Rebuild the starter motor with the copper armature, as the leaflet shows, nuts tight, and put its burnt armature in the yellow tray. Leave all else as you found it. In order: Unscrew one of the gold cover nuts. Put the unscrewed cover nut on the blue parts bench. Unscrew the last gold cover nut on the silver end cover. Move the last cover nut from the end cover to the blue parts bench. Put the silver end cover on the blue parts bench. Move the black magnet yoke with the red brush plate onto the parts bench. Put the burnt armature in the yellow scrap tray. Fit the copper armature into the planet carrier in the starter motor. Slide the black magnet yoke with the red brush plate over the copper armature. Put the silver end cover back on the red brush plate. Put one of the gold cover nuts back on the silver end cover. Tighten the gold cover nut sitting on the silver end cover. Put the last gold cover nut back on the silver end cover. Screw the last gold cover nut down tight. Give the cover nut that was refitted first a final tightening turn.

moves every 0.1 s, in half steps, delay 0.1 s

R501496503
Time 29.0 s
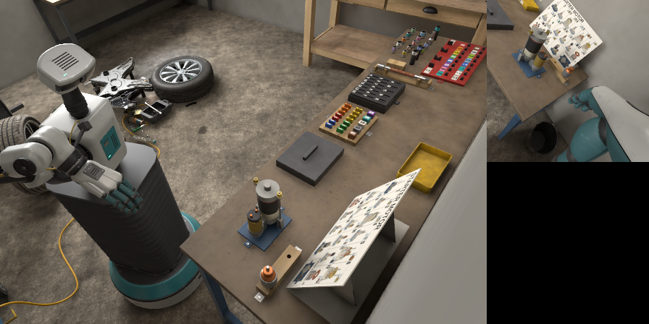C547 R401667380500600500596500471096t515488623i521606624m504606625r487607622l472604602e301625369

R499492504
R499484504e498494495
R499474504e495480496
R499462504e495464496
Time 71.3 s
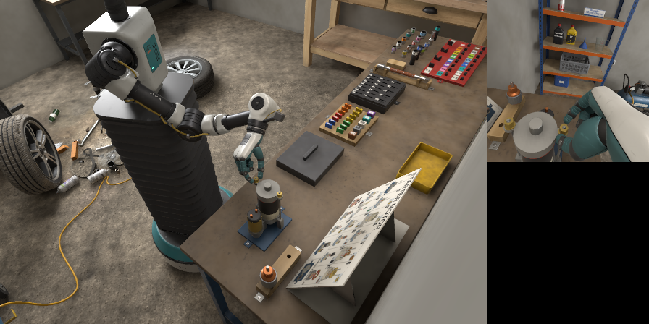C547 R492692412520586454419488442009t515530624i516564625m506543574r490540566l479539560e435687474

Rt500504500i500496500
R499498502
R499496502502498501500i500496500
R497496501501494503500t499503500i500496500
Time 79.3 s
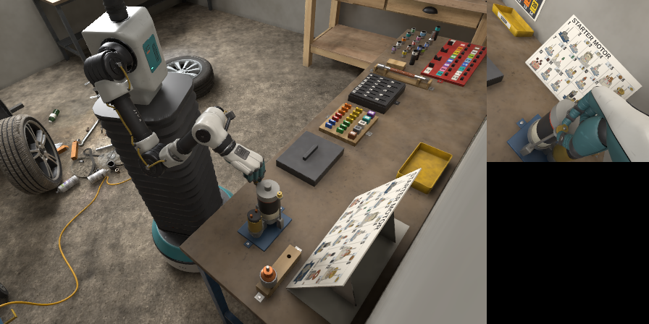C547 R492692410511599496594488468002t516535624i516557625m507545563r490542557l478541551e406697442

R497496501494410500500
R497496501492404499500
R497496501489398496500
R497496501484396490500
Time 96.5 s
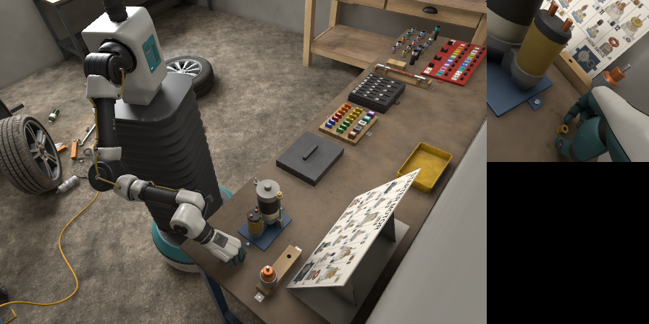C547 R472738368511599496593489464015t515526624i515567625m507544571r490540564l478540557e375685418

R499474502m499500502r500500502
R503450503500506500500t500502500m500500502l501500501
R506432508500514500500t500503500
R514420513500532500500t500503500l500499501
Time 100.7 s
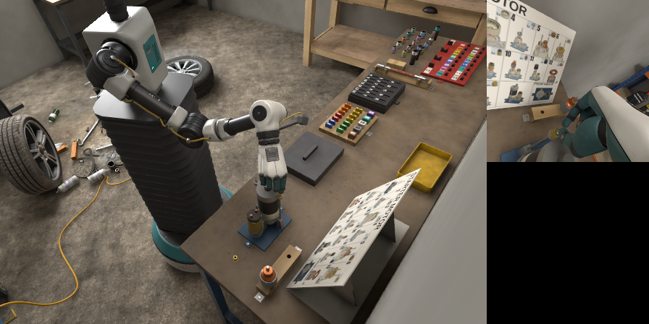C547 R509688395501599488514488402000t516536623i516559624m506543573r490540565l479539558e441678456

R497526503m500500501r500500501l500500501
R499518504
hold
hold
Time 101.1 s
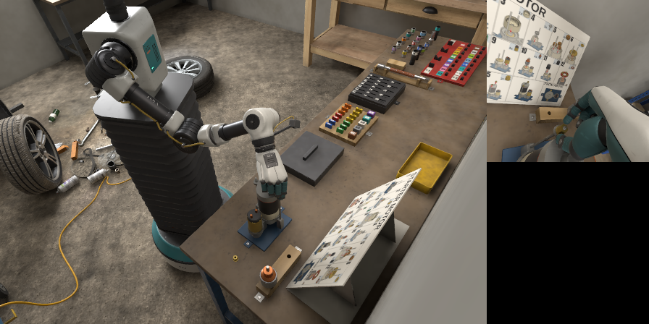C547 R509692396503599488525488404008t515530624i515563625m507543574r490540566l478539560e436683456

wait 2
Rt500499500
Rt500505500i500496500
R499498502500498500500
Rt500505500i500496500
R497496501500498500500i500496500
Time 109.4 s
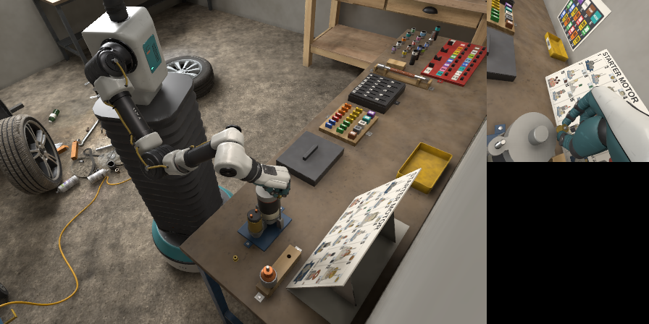C547 R510692395514599496596488527001t515535624i516558625m507545563r490542556l478542551e417679424

R493496502481400483500
R491496501483404477500
R491496501484410473500
R492496499489422471500
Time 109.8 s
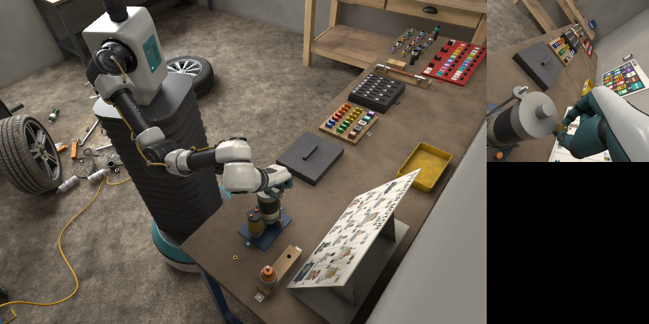C547 R509692396528596497552487585001t516535624i516558625m507545563r490542556l478542551e424669419

R492496499495436473500
R494496498496444475500
R494496498496454480500
R496496501498474489500
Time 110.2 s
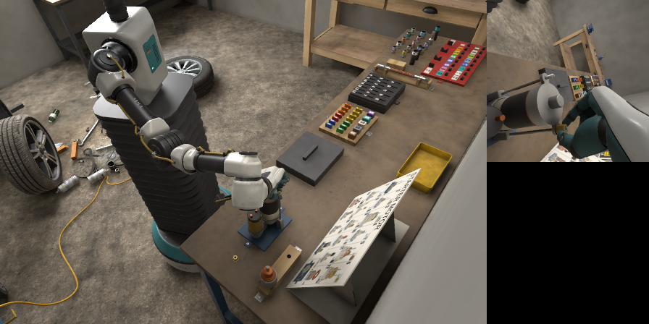C547 R509692395545588511502487599001t516535623i516558625m507545563r490542556l478542551e432658418

hold
hold
R497494503500500500500
hold
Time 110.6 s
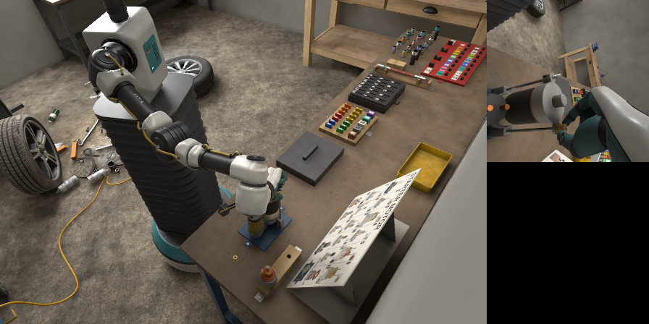C547 R509692395548586516489488599001t516535623i516558625m507545563r490542556l478542551e435653418

hold
R497494503498514506500t500507498i502491497
R498494506499532515500t500501500i500498500
R500494506502554524500t500498500i500502500
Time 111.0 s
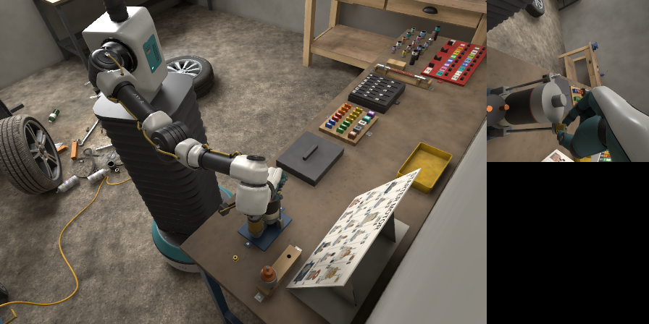C547 R509692395547587514493487599001t516535623i516558625m507545563r490542556l478542551e434654418

R502494507507572530500t500497500i499503500
R502494507510584531500
R504496508515592529500t500499500
R504496506519598526500
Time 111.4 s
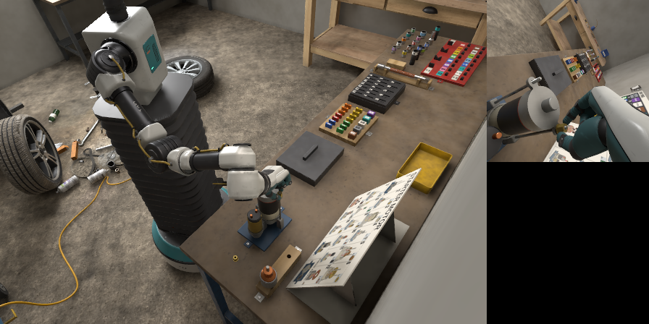C547 R509692395529596497550487586006t515532624i515562626m507545563r490542556l478542551e423670419

R503496503521600518500
R501496503521602512500t500499500i500501499m500500503r500500503l500498502
R501498504519606507500t500498501i500501500m500499504r500499504l501498503
R501496504516608503500m499499508r500497504l501498506
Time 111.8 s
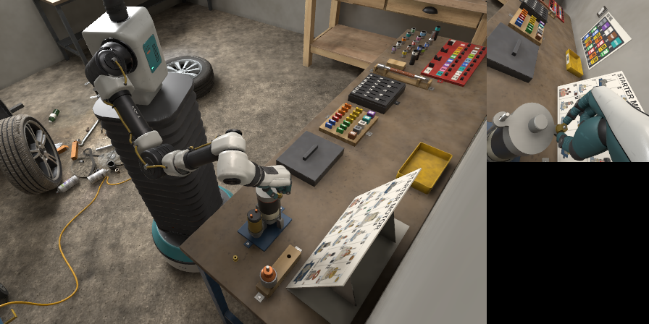C547 R509692395515599496592488537006t515532624i515562625m507545563r490542557l478541552e417678422

R500496506511604499500i500501500r500499505
R498496506505598498500t500499500r500499504
R499498504503600499500m500500502r500501503l500500502
R499498504504602499500m500500502r500500502l500500502
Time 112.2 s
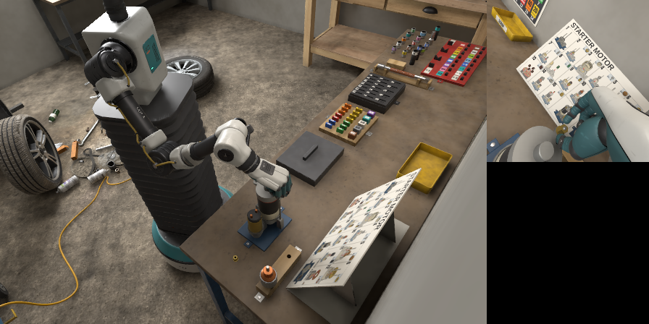C547 R509692395512599496592487463008t515530624i515564625m506543571r490540563l479539557e419687436

R501498504505606498500m500500502r500500502
R498500506505610491500m500500502
R498498506505612485500
R495498507503614480500
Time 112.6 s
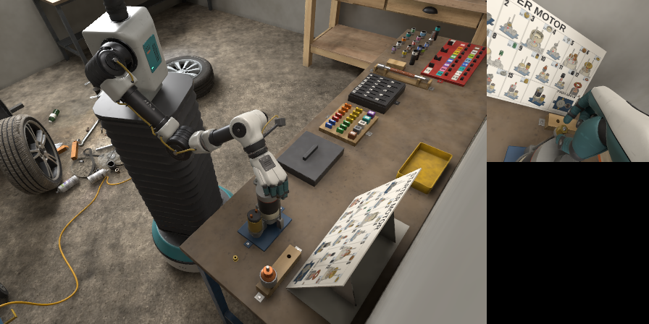C547 R509692395511599491540488409009t515530624i515564625m506543573r490540566l479539559e431687453

R495498507498610476500
R497500509493606472500
R499498510485600469500
R499498510479586474500
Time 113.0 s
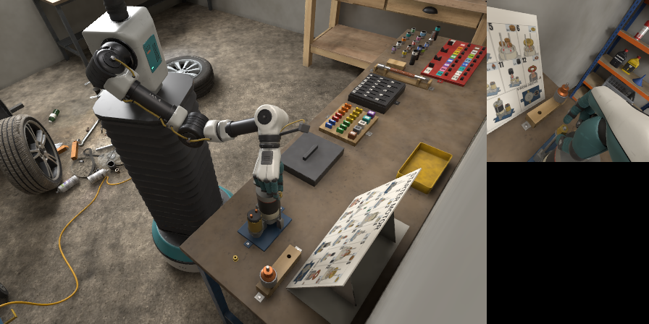C547 R509692396518596479459488410009t515530624i515564625m506543574r490540566l479539559e442678459

R499498510476580477500
R499498508479564482500
R498496506487534489500
hold
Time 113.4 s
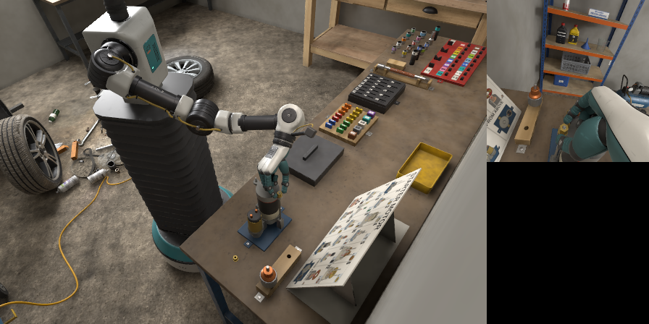C547 R509692396514587453413487452009t515530624i515564625m506543574r490540566l479539559e452665460

hold
R499496502500500500500
hold
hold
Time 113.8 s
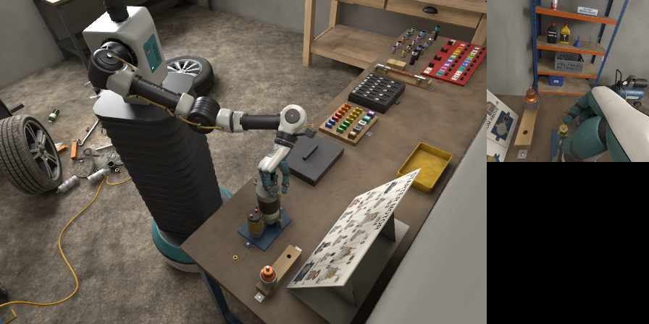C547 R509692396514587452412488453009t515530624i515564625m506543574r490540566l479539559e452665460

Rt500505500i500496500
R497498503502498501500
R497496503502496501500i500496500
R497496501502496501500t500504500i501496500
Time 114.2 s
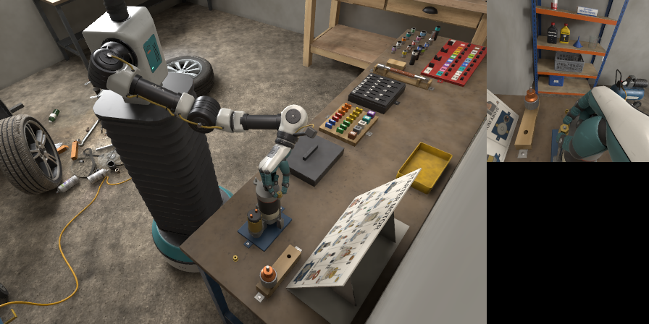C547 R509693396514587452413488453004t515533624i516561625m506543574r490540566l479539559e452665460

R497496501504492501500t500499500i501496500
R497496501507482505500t500501500i500499500
R497496497513456511500t500507498i500494498m500500499r500500499l500500499
R498494495521432520500t501513496i502490496m500500497r500500497l500500497
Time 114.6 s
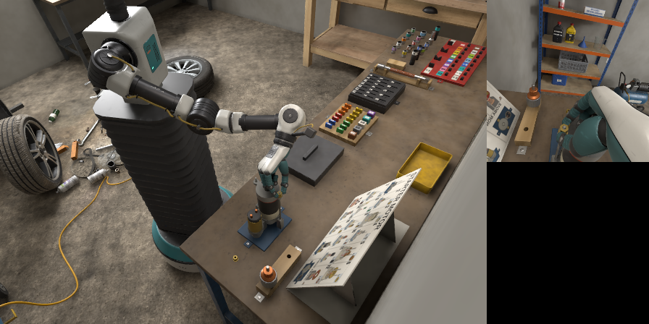C547 R509692396516589456417488446003t515533625i516559626m506543574r490540566l479539559e450668460

R498494495522414527500t501515495i502486495l501500497
R499494496517406529500m500500497r500500497
R499494497510398531500m500500497r500500497l501501498
R501494498503392528500m500500497l500500498
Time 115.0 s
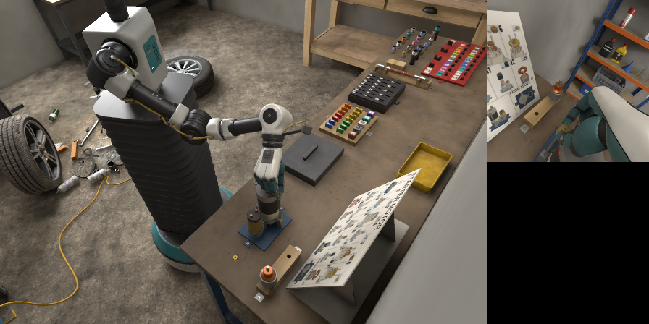C547 R509692396518596481463488408001t516535624i516558625m506543571r490540563l479539556e442678459

R500496500498386525500t501515495m500500497r500500497l500500498
R500496500493386519500m500500497l500500498
R500496500491388514500m500500497r500501497l500501498
R499496502493394508500
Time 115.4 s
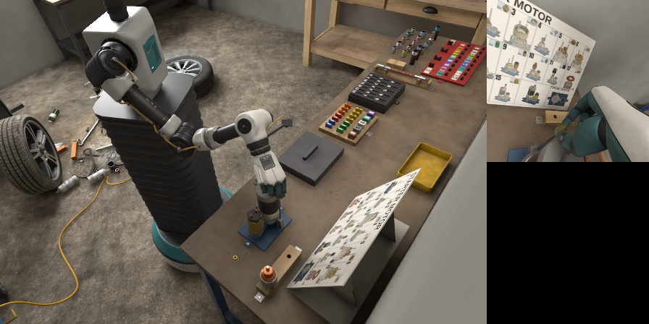C547 R509692395510599492543488410001t516535624i516558625m506544567r491540559l479540554e431687452

R497496501495398502500m500500497l500501498
R498496499496400501500m500501498r499501499
R499496502495398502500
R499496502493398502500
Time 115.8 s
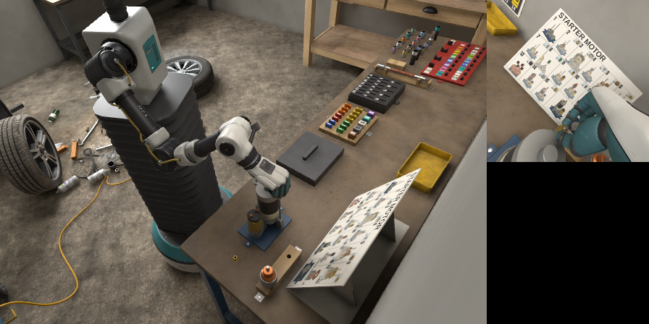C547 R509692395512599495596487474001t516535624i516558625m507544564r490541557l478541551e418685431

R499496502490398499500m500501499r500501499l500501499
R497496503485396495500
R495496502482394490500
R495496502480398485500
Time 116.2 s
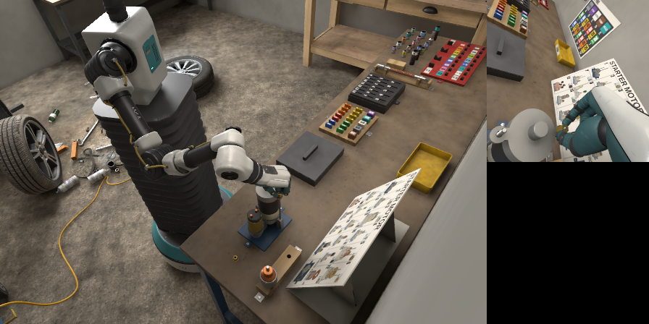C547 R509692396515599496591488539002t516535624i516558625m507545563r490542556l478542551e418677422

R493496502480402478500
R493496502484404473500
R494498500489418471500
R494498500495436473500
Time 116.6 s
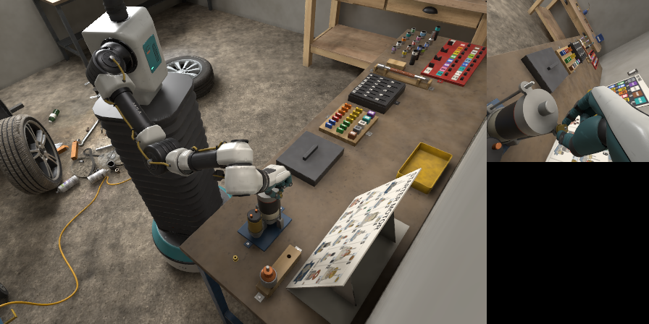C547 R509692395532595499539487591001t516535624i516558625m507546563r490542556l478542550e426667419

R494498498496444475500
R496498499497448478500t499514495r500501500
R497496503498468487500
R496496505499488496500
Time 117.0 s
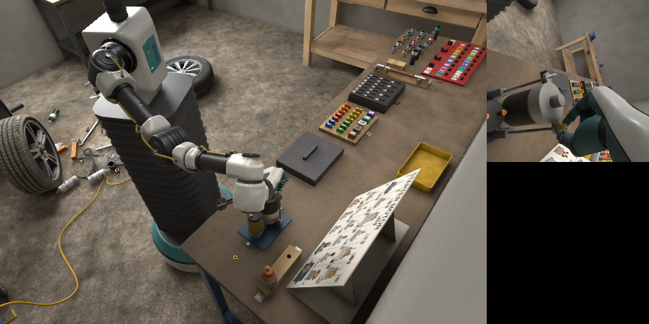C547 R509692395547587514495487599001t517536624i516559625m507546563r490542556l478542550e434655418

hold
Rt499513496i503486495
R499496504499504502500t499510497i502489496
R498494506498514506500t500503499i501496499
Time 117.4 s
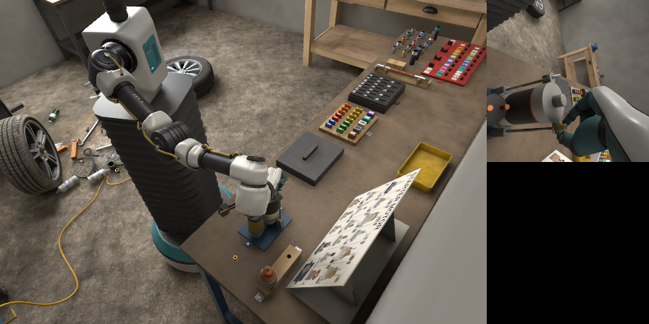C547 R509692395548586516489487599001t516536624i516559625m507545563r490543556l478542550e435653418

R498494506499530515500t500499500i499501500
R500494506502552524500t500497500i499503500
R502494507507570530500t500497500i499504500
R504496508510584531500
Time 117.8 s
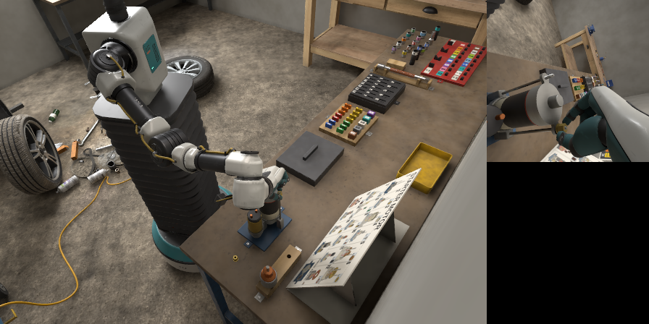C547 R509692395539592504519487597005t516533624i516561626m507545563r490543556l478542550e428664418

R504496508515592529500
R502496505519598524500t500498500m500498504r500498503l500498504
R501496503521602518500t500499500r500497503
R501496503521602512500m500500502r500497503l500499503
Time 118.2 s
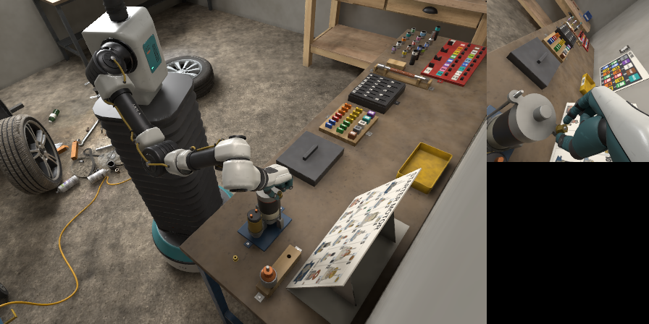C547 R509692395521598496572487568008t516531624i515563626m507545564r490542557l478541551e421672420

R501496504519606507500m500498504r500498503l500500503
R501496504516606503500t499499500m500498504r500501505l500500503
R501496504511604499500m500500507r500501504
R499498504504602499500r500501503l501500502
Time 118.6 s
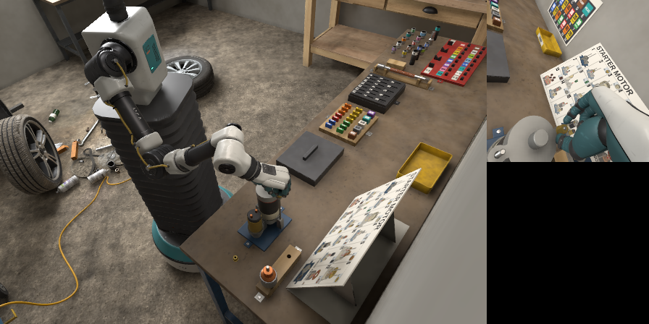C547 R509692395512599497599488498007t516530624i515564626m507542569r490540562l478540556e417683428

R499498504503600499500r500500503l501499503
R499498504504602499500l501500501
R499498504506606496500m499500501l500500501
R498498506507610492500l500500501
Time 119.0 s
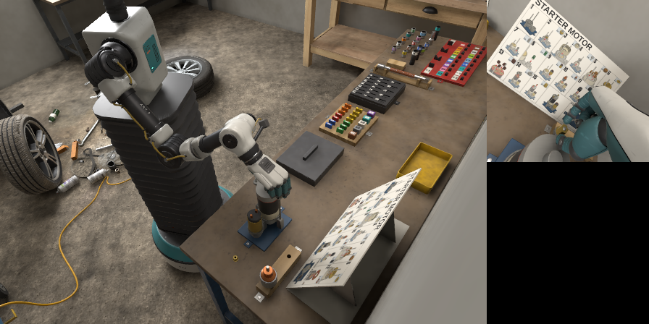C547 R509692395511599493571488431009t515530624i515564626m507543573r490540566l479539559e425688446

R498498506505614487500
R496498505503612480500
R497500508498612474500
R497500509491606471500
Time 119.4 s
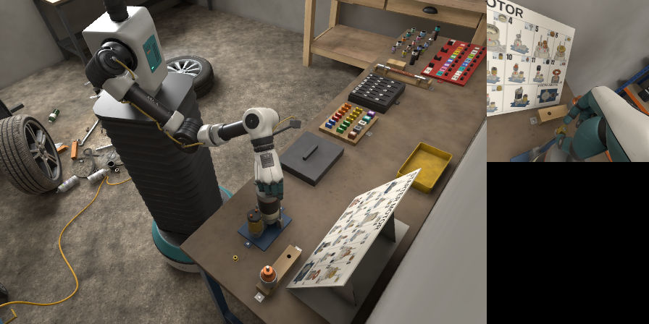C547 R509692395515598488497488401009t515530624i515564626m506543574r490540566l478539560e437683457

R496498511485600471500
R498498512479586474500
R501498509476576477500
R499498508477564481500
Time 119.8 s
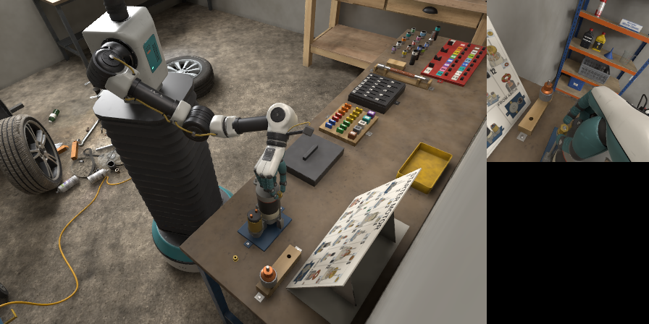C547 R509692396518592466430487429009t515530624i515564626m506543574r490540566l478539560e447673460

R498496506487538489500
hold
hold
hold
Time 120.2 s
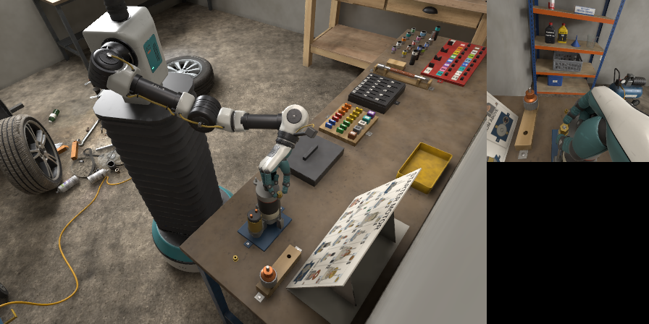C547 R509692396513586451411488455009t515530624i515564626m506543574r490540566l478539560e452664460

Rt500505500i500494500
R499498502500498500500
R497498501502496501500t500505500i501494500
R497496501502494501500t500505500i500498500
